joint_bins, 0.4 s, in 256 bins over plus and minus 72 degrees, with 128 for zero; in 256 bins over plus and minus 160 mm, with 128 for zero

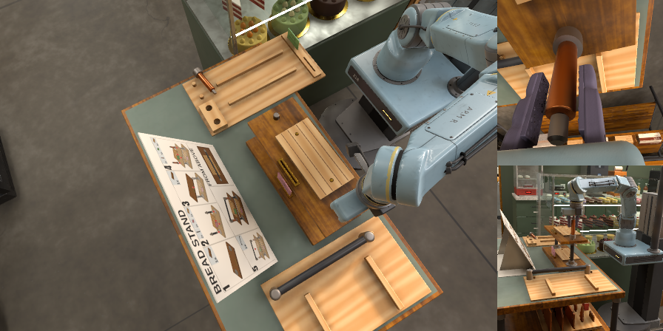R joints -62 49 -62 67 -106 -103 129, 559 330 248, 0 0 -100, -100 0 0, 29. Torso joints 522. Base. Camera 798 332 853, -11 -30 -95, -87 48 -5

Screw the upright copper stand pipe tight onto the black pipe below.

131 125 134 129 121 132 53 104 128 128 128 128
